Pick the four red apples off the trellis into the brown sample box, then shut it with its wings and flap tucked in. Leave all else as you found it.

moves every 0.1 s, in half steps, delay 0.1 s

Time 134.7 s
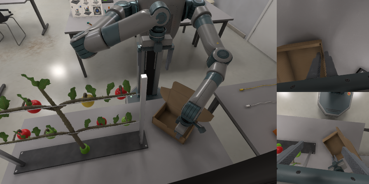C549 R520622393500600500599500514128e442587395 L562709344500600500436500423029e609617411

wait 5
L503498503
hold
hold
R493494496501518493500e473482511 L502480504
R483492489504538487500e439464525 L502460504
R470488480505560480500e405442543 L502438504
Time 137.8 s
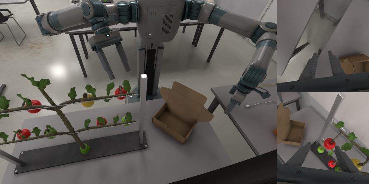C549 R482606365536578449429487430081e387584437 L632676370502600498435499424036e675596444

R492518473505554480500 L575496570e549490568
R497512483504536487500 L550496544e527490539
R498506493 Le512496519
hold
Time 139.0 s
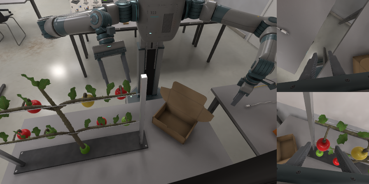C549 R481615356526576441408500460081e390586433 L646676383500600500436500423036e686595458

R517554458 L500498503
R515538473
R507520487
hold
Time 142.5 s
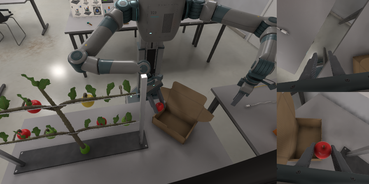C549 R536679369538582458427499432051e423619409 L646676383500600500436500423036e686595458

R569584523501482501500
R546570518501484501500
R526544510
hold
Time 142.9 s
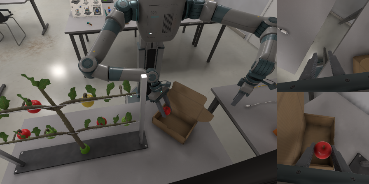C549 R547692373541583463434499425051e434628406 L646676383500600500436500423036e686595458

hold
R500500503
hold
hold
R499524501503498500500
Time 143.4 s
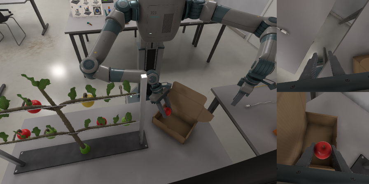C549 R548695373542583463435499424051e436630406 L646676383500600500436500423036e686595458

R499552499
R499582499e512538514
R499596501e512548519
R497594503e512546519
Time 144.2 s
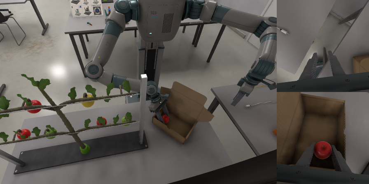C549 R548716373542584465436500423051e438640411 L646676383500600500436500423036e686595458

R499512501
hold
R499500501500500500514
R499498501500500500513
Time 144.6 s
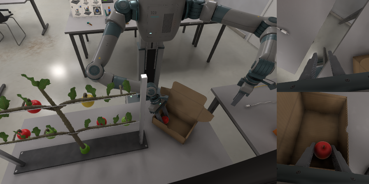C549 R548719373542584465436500423052e439642412 L646676383500600500436500423036e686595458

hold
hold
hold
hold
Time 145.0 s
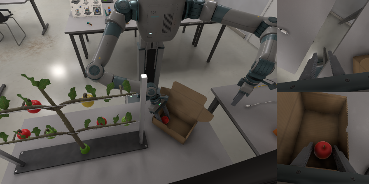C549 R548719373542584465436500423065e439642412 L646676383500600500436500423036e686595458

hold
hold
hold
hold
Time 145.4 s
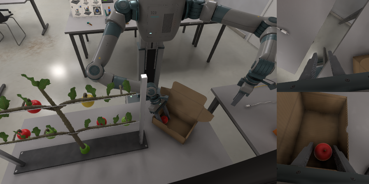C549 R548719373542584465436500423064e439642412 L646676383500600500436500423036e686595458

hold
R497498500
hold
hold
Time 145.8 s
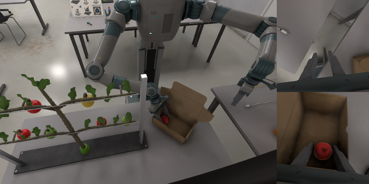C549 R548719373542584465436500423064e439642412 L646676383500600500436500423036e686595458

hold
R499472501
R497442503
R493408502499504499500e485454481
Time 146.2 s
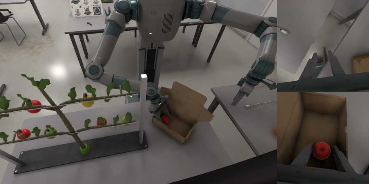C549 R548717373542584465436500423064e439641411 L646676383500600500436500423036e686595458

R485388502499508499500
R455378504497516497500
R420380507497522497500
R384394510496524496500e398446530
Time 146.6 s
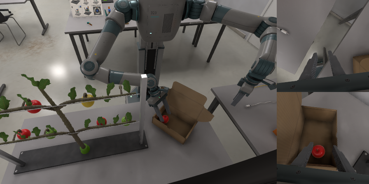C549 R544700373541583462431500427064e434634409 L646676383500600500436500423036e686595458

R362408510496526496500e383444546
R349424509496524496500e373444562
R342434508497524497500e372442575
R339440503497522497500e373438586
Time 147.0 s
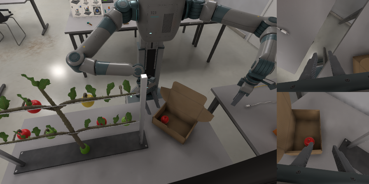C549 R523685374537581454422500437064e417625416 L646676383500600500436500423036e686595458

R339442497497522497516e380434593
R338442491497522497500e387432600
R340442484494522497500e397430604
R342440476494522497500e407430605
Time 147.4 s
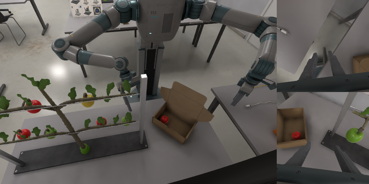C549 R497676373532579449415500447080e396615431 L646676383500600500436500423036e686595458

R343440469494520497500e421434605
R343440460491520497500e431434603
R346444454491522497500
R360454448491524497500
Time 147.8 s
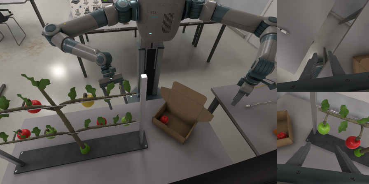C549 R471666368527577442409500458080e382604448 L646676383500600500436500423036e686595458

R376468445491524497500
R409488445491524497500
R439506448491522497500
R468510464
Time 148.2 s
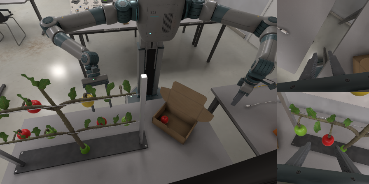C549 R452662359521574436405500470080e376598458 L646676383500600500436500423036e686595458

hold
hold
R499498501500502500500
hold
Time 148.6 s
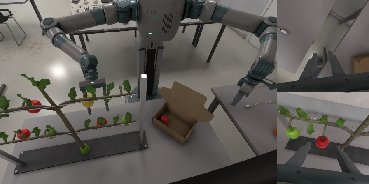C549 R449664355518573434403500474080e377599458 L646676383500600500436500423036e686595458

hold
R500498500
R504508490
R512524473
R518544457499500501500
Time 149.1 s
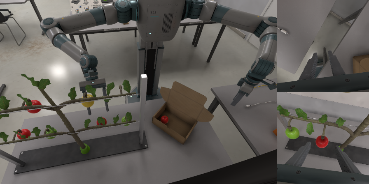C549 R449664355518573434403500475080e377599457 L646676383500600500436500423036e686595458

R521556446
R518558446
R513550454
R510534469
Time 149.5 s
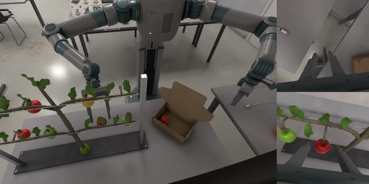C549 R452672346517573434403500475080e381605450 L646676383500600500436500423036e686595458

hold
hold
hold
hold
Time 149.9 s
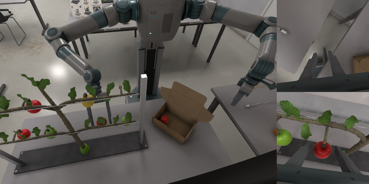C549 R453676342517573433403500475080e383608446 L646676383500600500436500423036e686595458

R500498500500500500466
hold
hold
R499498501
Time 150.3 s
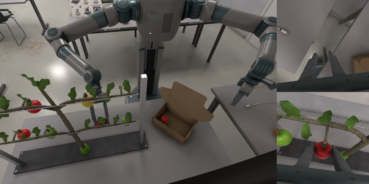C549 R454677342517573434403500475052e384608446 L646676383500600500436500423036e686595458

hold
R499498501500502500494
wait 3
R500512503e504500493
R500528506500498500500
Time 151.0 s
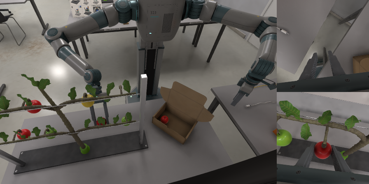C549 R454677342517573433403500476051e384608446 L646676383500600500436500423036e686595458

R502534521500488500500
R510530545501476501500
R535526574502456504500
R568522597503438506500
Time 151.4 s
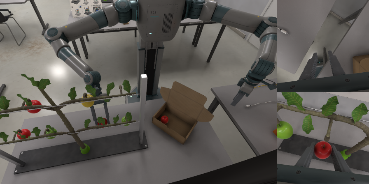C549 R454682346521573435405499468051e383608447 L646676383500600500436500423036e686595458

R607522605506428505500
R638522601507426504500e515498470
R659520591507430504500e533508441
R671518580507432504500
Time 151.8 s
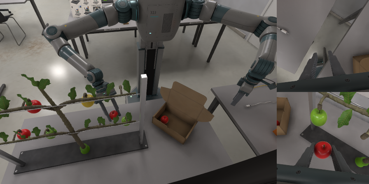C549 R471686362541576449424498435051e382606449 L646676383500600500436500423036e686595458

R675514570507436504500
R676510563507436504500
R677506556506438503500e592524389
R679504549503440503500e605518385
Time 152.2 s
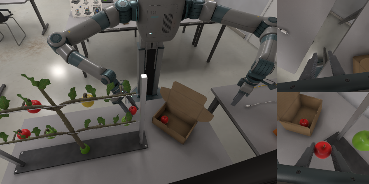C549 R499689373554579470452499412051e391610436 L646676383500600500436500423036e686595458

R678502541501442501500e621516383
R678500535499442501500e631514387
R678500532499440501500
R675500529499438501500
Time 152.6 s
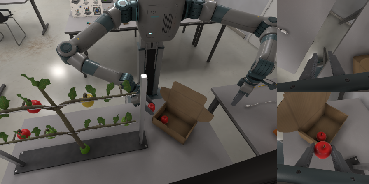C549 R528690379560579489483500401051e408613417 L646676383500600500436500423036e686595458

R659508529499434504500
R641514525499434504500
R605520522500438503500
R571522517499446501500
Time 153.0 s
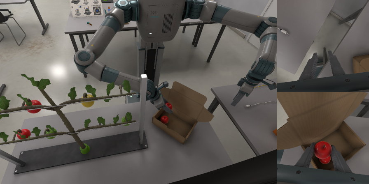C549 R554692383558581511520500402051e433615403 L646676383500600500436500423036e686595458

R537516513500464500500
hold
hold
hold
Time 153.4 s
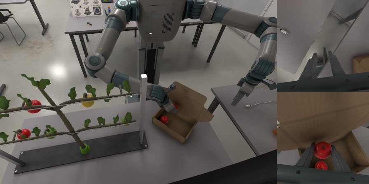C549 R560694384554581522538500408051e446619399 L646676383500600500436500423036e686595458

hold
hold
R499526501
R497554500
R497582503500498500500
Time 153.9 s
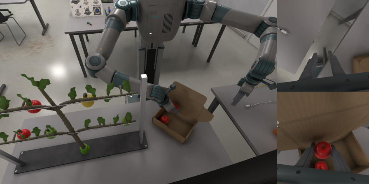C549 R561695384554581523539500408051e447620399 L646676383500600500436500423036e686595458

R497594500e523554513
R497592503e523550513
R499580501
R499562501
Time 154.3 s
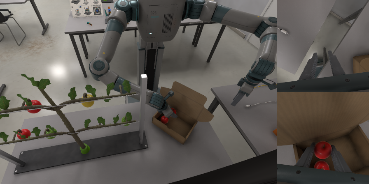C549 R561709384554581524540500408051e450628401 L646676383500600500436500423036e686595458

R497546503
R497526503
hold
hold
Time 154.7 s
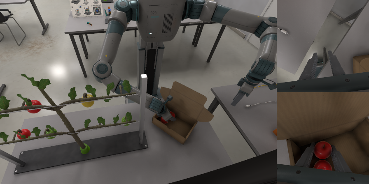C549 R560718384554581523540500408051e452632402 L646676383500600500436500423036e686595458

R499500501500500500514
R499498501500500500513
hold
hold
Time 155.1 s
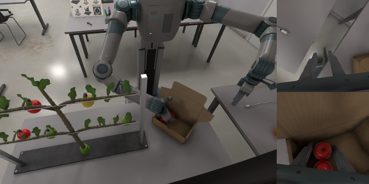C549 R560719384554581523540500408064e452633402 L646676383500600500436500423036e686595458

hold
hold
R499468501
R497436500499502499500
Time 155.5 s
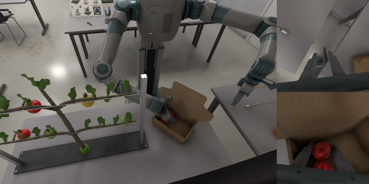C549 R561719384554581523540500408064e452633402 L646676383500600500436500423036e686595458

R489400498499510499500
R474382495500520497500
R442374486500534497500
R409374480501546496500e378412520
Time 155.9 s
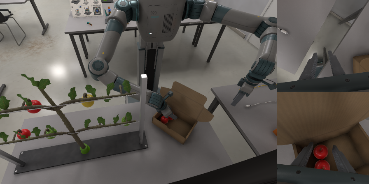C549 R558703383556581519533499406064e443622401 L646676383500600500436500423036e686595458

R379382477503550497500e360416539
R363390476503548497500e355424556
R353402475503544497500e358436570
R349408474503542497500e364442581
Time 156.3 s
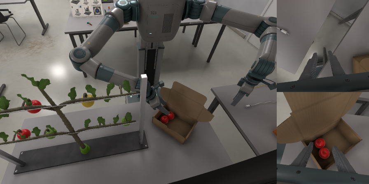C549 R542687380560580505510499400064e425611406 L646676383500600500436500423036e686595458

R343414474503540497500e373446589
R342418476503538497500e379446598
R341420474503536497500
R341420474501536499500
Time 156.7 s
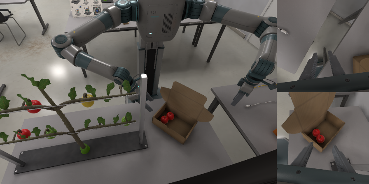C549 R518673375561579492486500401064e403602420 L646676383500600500436500423036e686595458

R342418473501534499500
R342418473503534500516
R341416471500536500500
R342416470500536500500
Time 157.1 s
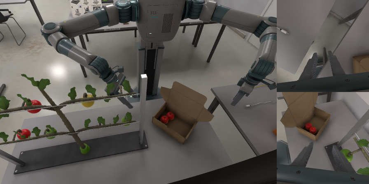C549 R492660370559579481467501406076e387595438 L646676383500600500436500423036e686595458

R342414470500536500500
R343412469500536500500
R343412469499538501500
R343410469497538500500
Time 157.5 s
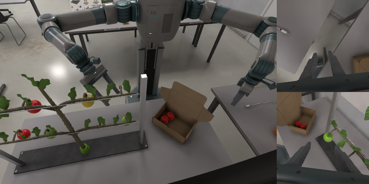C549 R466646365554578469449502414080e378591454 L646676383500600500436500423036e686595458

R345410470497538500500
R346408468497538500500
R345406467497538500500
R345408464497540500500
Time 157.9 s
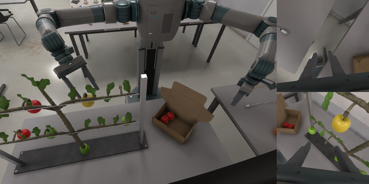C549 R441632359546578457432501427080e374588465 L646676383500600500436500423036e686595458

R343410460496544499500
R344414459494548500500
R351424454494554500500
R364438452496556499500
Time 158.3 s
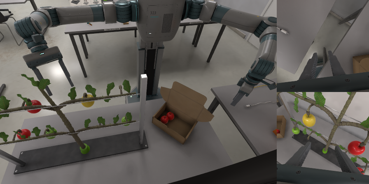C549 R415618353536577447417500445080e372587470 L646676383500600500436500423036e686595458

R397462453496556499500
R428484457496552499500e508494480
R462496470497536500500e505494483
Re504496487
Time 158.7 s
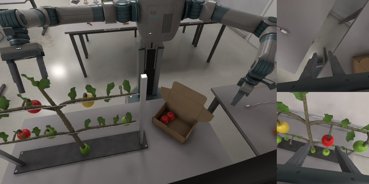C549 R396610345519575437404501472080e373586468 L646676383500600500436500423036e686595458

R496498496499508501500
hold
hold
R501498501
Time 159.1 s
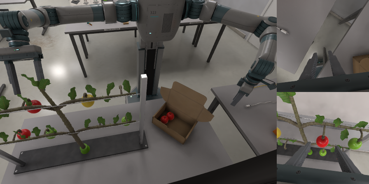C549 R394610343513575435402501481080e373586468 L646676383500600500436500423036e686595458

hold
hold
R506498503
hold
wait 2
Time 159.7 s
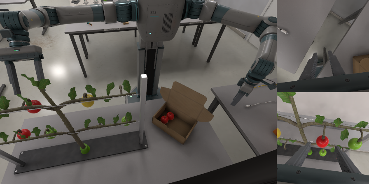C549 R394611343513575435402500481080e373586467 L646676383500600500436500423036e686595458

hold
R508516483
R513536463
R515554446
R515560443e517500450 Le500502497
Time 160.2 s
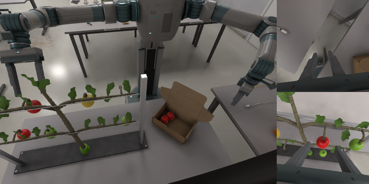C549 R395613341513575435402500481080e374586465 L646676383500600500436500423036e686595458

R511554450
R507542463
R506526479499500501500
hold
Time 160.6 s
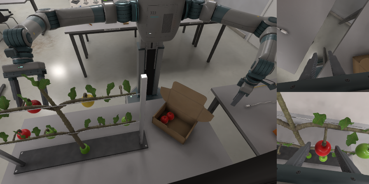C549 R397622332513575435402501481080e376586459 L646676383500600500436500423036e686595458

hold
hold
hold
R501496501500500500465
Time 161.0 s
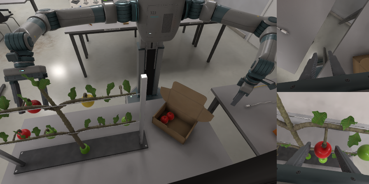C549 R397624330513575435402500481080e376586458 L646676383500600500436500423036e686595458

hold
hold
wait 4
R502512504
R502526507
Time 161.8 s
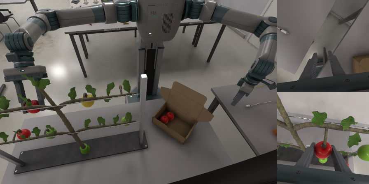C549 R397624330513575435402500481051e376586458 L646676383500600500436500423036e686595458

R505534521501496501500
R514532538501490501500
R539530561503484503500
R569532578504480501500
